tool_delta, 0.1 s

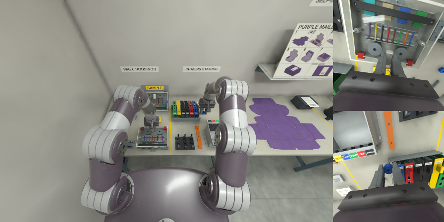R 266 686 530, 1 100 0, -100 1 0, 24. L -98 762 439, 0 100 0, -100 0 -1, 17. Base. Head 0 52. Camera 846, 0 78 62, 100 0 0

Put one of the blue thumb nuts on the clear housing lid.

R500500500500500500488 L500500503500500500490 B500500500
